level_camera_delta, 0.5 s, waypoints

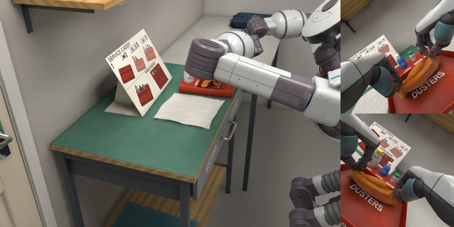R 234 717 1715, -31 95 4, -94 -31 12, 0, tips 27 68 148, 29 85 153, 7 49 148. L 185 716 1555, -28 95 15, 85 32 -43, 0, tips 17 -43 151, 30 -54 152, 7 -57 153. Base. Camera 799, -1 51 86, 100 3 0

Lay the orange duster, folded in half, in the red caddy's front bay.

R539536488500500503500t500522487i500482495m500499499 L539537488501500504500t508469487i498518490m500510495 B500500500
